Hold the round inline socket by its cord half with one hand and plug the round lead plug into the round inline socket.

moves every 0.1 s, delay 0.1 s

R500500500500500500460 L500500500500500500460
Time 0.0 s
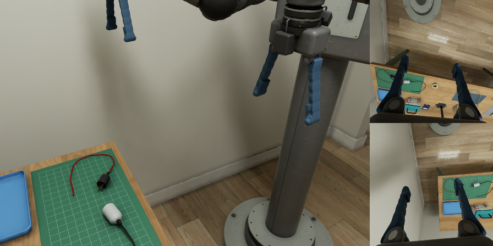C533 R452569476500600500554500416124e519536438 L551582389500600500554500416124e630525364

R500503496500498500460 L498501499500499501460
R500507491500495501460 L495503497501497502460
R500514480500490502500 L489506494503493503500
R501523469501484503460 L483510491504488506460
R501530459501479504460 L477513488505484508460
R501534454501476505460 L473514486506482509500
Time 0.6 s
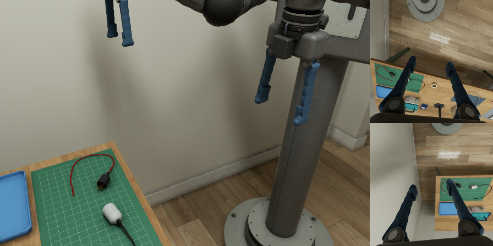C533 R452574470498600500564502423084e524544436 L547584387496600503561505421084e630529363

R501536451500475505463 L471515484507481510500
R501536451500474505500 L470516484507480510500
R502537450500474505500 L470516484507480510500
R502536450500474505500 L471516484506480510500
R502537450500474505500 L470516484506480510500
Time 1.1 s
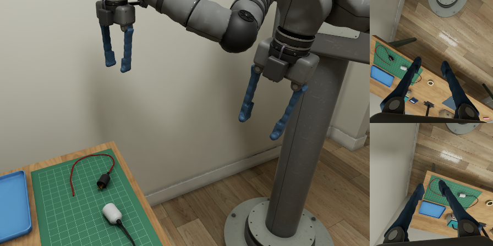C533 R452589450491600500586508450042e533560435 L535590380482598509578520441058e629537363

R501536450500475505500e514545510 L471516484506480511500
R501537450500475506500e510547515 L470515484506480511500
R501537450500474506500e507546517 L471515484506480511500
R502537450500474505500 L470516483506480510500
R502537450500474505500 L470515483507480510500
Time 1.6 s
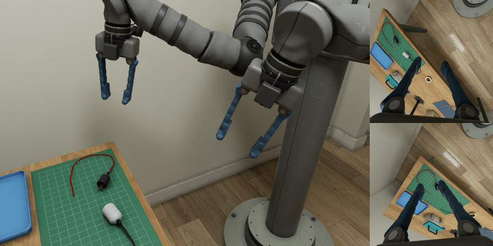C533 R453603430484599497597515483042e538577440 L523596374466593510587535467058e628546363

R501536450499474505500e495537523 L470515483507480511500
R501536450499474505500e491536525 L470515484506480511500
R501536450499474505500e486533527 L471516484506480511500
R502537450500474505500e487525522 L470516484506480510500
R502537450500474505500e486519520 L471515483506480510500
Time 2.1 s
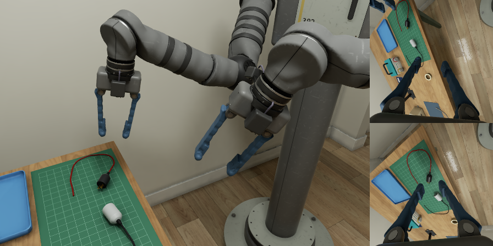C533 R453616411480598492597521516042e535588447 L513602368453588508587548493058e627552365

R502537450499474505500e489511513 L470515483506480511500
R501536451499475505500 L471514483506481511500
R501535451499475505500 L472514484506481510500
R500529457499479505500 L476512486505484509500
R499522466498483504500 L481510490504487507500
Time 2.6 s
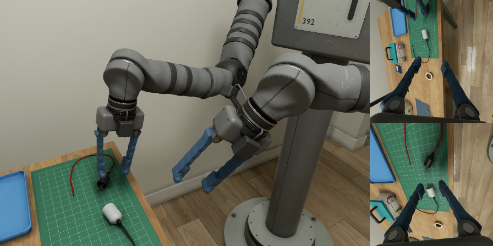C533 R455633389479597486582526552042e530590451 L500609360439579500577559523058e622560368

R499513478498489503500 L488506493
L494503497501495503500
hold
hold
R499500500 L500500500500500500500
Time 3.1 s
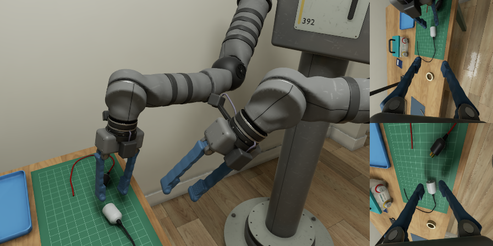C533 R455638382478596482574529561042e530589450 L496611358435576496572562532058e621562369

hold
hold
R498506499
R496512498
R494521496
R492526495
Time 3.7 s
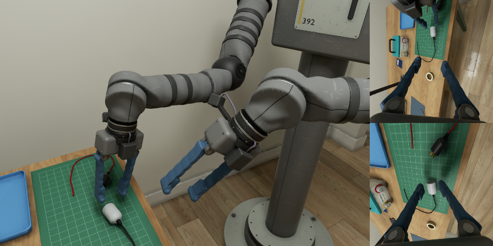C533 R454640382478596481574529561042e529589450 L496611358435576496572562532058e621562369

R493525495
R495520496
hold
hold
hold
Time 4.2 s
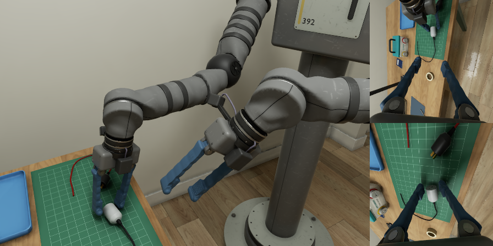C533 R452648380478596481574529561042e526587450 L496611358435576496572562532058e621562369

R500501500500500500460
R500501500500500500460
R500500500500500500460
hold
R500500500
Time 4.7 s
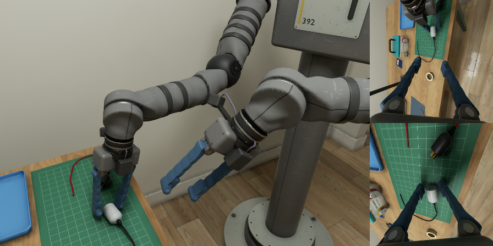C533 R452648380478596481574529561037e526587450 L496611358435576496572562532058e621562369

R500501500500500500469
R500500500
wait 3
Re496503504
Re493505507
Re491506509
R501497500499500501500 L499498499
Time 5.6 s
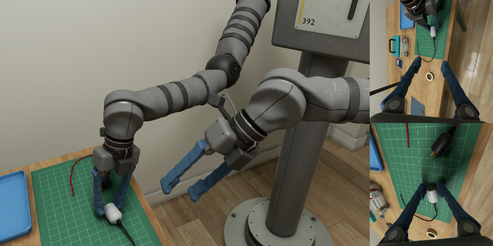C533 R451648380477596481574529561031e525588451 L496611358435576496572562532058e621562369

R501492499498500503500 L497495498
R503482498496501506500 L494490496
R506472498494502510500e524523507 L491484494
R508469498491503513500 L488479492
R510472498489504516500e535533515 L486476491
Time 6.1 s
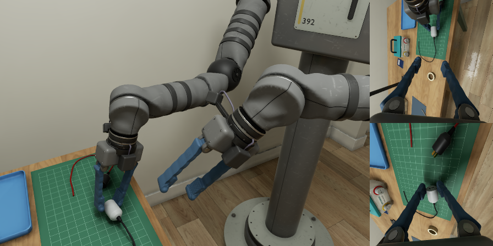C533 R452642380470593477572538558031e531596455 L494607357435576496572562532058e618559370

R511479497488504518500e535535520 L485475491
R511486497488505519500e531536527 L485475491
R512489496487505520500e528535531 L486478493
R512491496486505520500e524534534 L487484496
R512492497486504520500e520531535 L489496502
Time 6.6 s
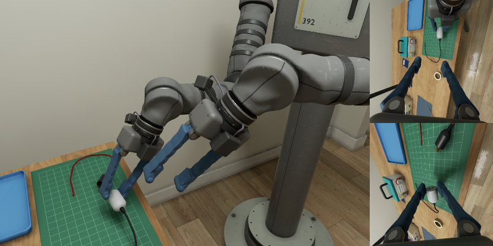C533 R456635379449579467564561547031e541607462 L489598353436576496572562532058e612555372

R512492497486504520500e520527533 L491508508
R513492497486504521500e519523531 L493517513
R513492496486504521500e515520530 L494523516
R513491497487504521500e509518530 L495524517
R513491497487504520500e504515528 L495526518
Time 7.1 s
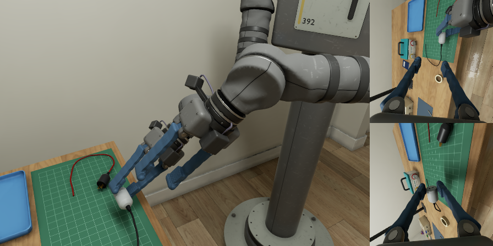C533 R461631378425552458544586528031e550619477 L485602357436576496572562532058e609556375

R514491497487504520500e504512523 L495526518
R514492497486504520500 L495525519
R513492498486504520500 L495525518
R513492498487503519500 L495525518
R512493498489503517500 L496521515
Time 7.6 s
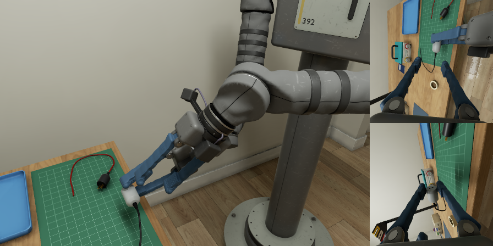C533 R466628377413521456519598509031e552622484 L483612364435576496572562532058e608562377

R510494498491502513500 L497517511
R506495498494501509500 L498510507
R503497499
hold
hold
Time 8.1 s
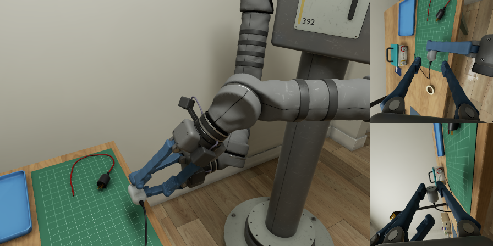C533 R470626376410504457504600499031e551623485 L482618368435576496572562532058e607564379

hold
hold
hold
L498503499
L494507499500500499500
L489513498500500498500
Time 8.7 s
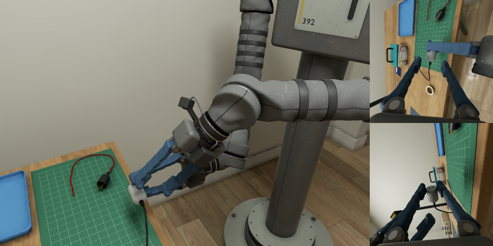C533 R470626376410503457504600499031e551623485 L482618368435576496572562532058e607564379

L484518498
L482521498500500498500
L482522498500500499500
L485518499
L490513499
